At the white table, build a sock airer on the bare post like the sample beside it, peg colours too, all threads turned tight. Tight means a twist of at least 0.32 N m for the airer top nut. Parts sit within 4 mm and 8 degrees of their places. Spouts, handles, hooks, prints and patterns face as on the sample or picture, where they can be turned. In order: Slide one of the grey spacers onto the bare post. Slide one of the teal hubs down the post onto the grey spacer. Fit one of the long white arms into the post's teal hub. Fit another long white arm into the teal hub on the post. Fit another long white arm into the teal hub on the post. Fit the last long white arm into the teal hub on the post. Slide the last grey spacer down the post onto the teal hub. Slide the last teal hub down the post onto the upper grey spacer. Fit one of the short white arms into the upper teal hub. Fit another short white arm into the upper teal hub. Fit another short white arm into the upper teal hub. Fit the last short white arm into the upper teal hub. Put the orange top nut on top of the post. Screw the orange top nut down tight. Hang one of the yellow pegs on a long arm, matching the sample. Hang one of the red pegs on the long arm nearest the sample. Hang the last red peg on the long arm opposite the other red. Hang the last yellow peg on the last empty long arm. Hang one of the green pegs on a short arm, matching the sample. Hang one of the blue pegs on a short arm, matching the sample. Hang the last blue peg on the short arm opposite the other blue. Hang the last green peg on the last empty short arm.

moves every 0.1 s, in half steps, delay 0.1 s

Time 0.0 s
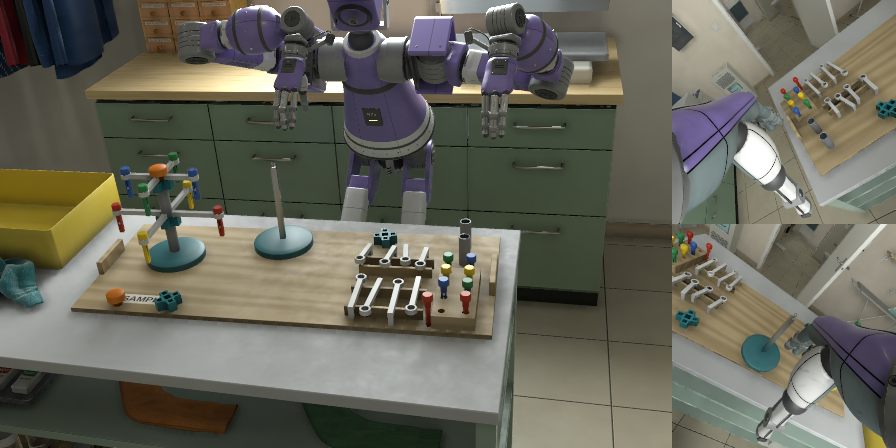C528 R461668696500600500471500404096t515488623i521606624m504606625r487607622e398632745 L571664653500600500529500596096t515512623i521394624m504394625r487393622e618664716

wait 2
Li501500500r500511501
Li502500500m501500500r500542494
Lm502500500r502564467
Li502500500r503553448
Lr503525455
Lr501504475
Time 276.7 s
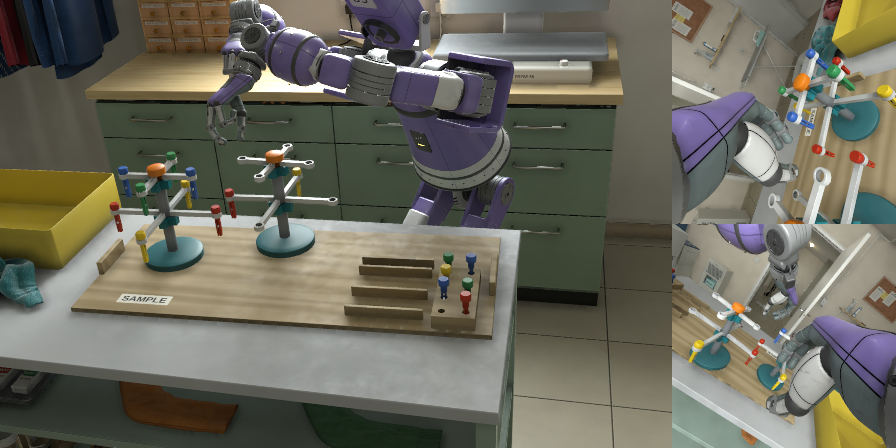C528 R425656729494593463485462409046t515516624i524577625m506577625r490540566e455667821 L428661655508594467584511553027t515474624i524432625m507432625r490460566e506633645

L577512433509500502500
L584528428509500502500e585524416
L584536428509500502500
L583536429509500502500
L586534427512500501500
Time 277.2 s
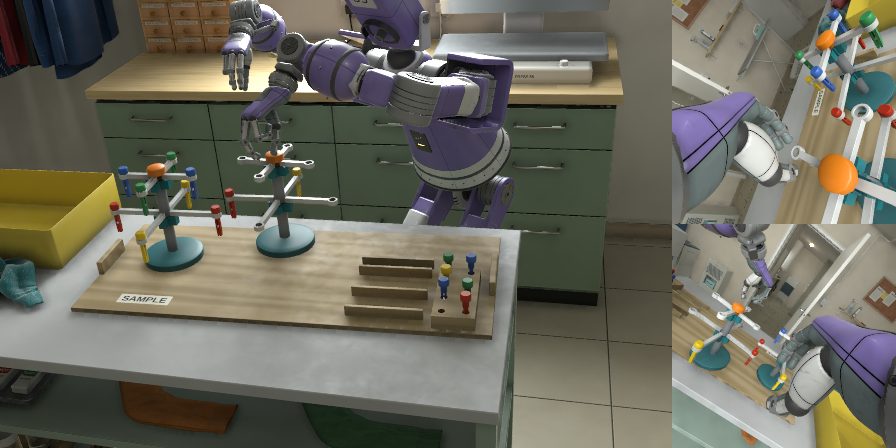C528 R425656729494593463485462409046t515516624i524577625m506577625r490540566e455667821 L449666637505597475584509554027t515474624i524432625m507432625r490460566e527637624

L586532427510500500500e605536449
L586530427509500502500e610530460
L588528426509498502500e614534468
L588526426510498503500e613532479
L586528424509500502500e614532488
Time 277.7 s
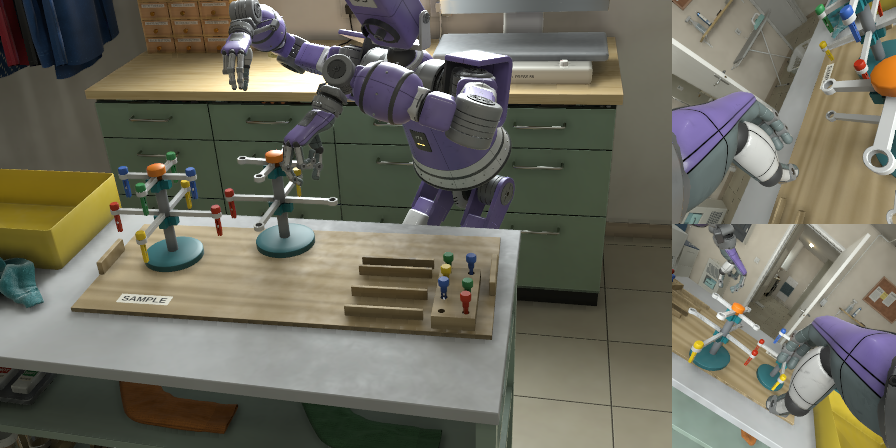C528 R425656729494593463485462409046t515516624i524577625m506577625r490540566e455667821 L471674619503598483584507555027t515474624i524432625m507432625r490460566e555646612

L585524426509500502500e611528498
L586526427509500502500e611526508
L586528427509500502500
L585528426508498503500
L584530428508498503500
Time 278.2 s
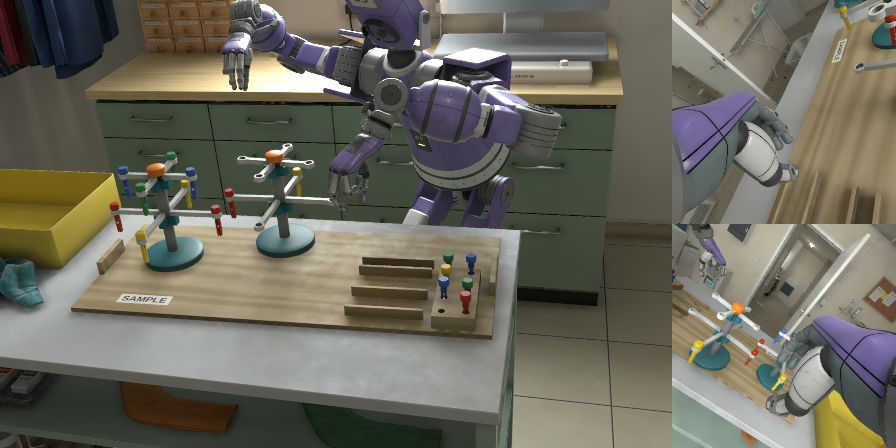C528 R425656729494593463485462409046t515516624i524577625m506577625r490540566e455667821 L494681600501600491584504555027t515474624i524432625m507432625r490460566e584654612

L584530428506500502500
L584532428507500500500
L584534428507498500500
L584536428506498502500
L584538428506500502500
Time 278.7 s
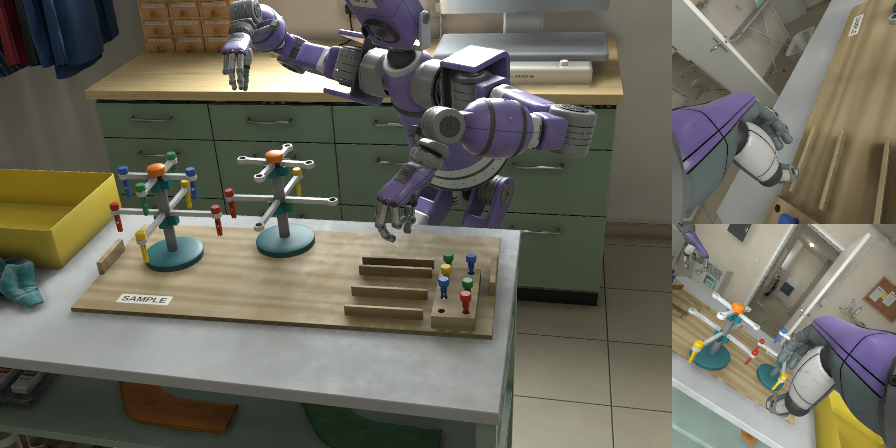C528 R425656729494593463485462409046t515516624i524577625m506577625r490540566e455667821 L516690582500600497583502556027t515474624i524432625m507432625r490460566e604658620

L584538428506500502500
L584542428506500502500
L578542436506498502500
L571542441504498501500
L552536457
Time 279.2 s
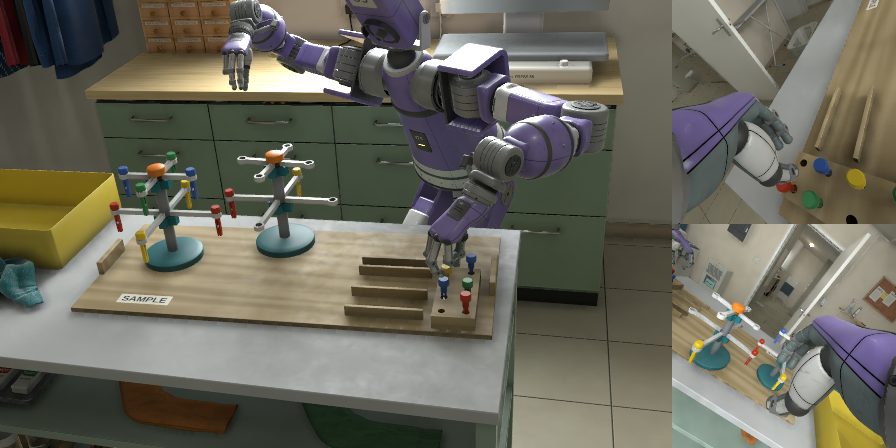C528 R425656729494593463485462409046t515516624i524577625m506577625r490540566e455667821 L537700564497600504583500556027t515474624i524432625m507432625r490460566e613659625

L533530469502500501500
L516518485
hold
hold
hold
hold
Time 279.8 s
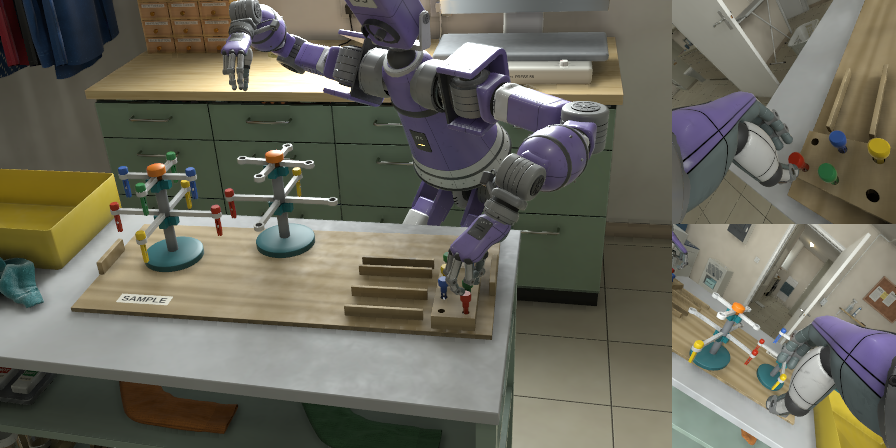C528 R425656729494593463485462409046t515516624i524577625m506577625r490540566e455667821 L544706559497600505583500556027t515474624i524432625m507432625r490460566e613660626

L499510502
L499520502500500497500
L500526500
L500522500
L500518500
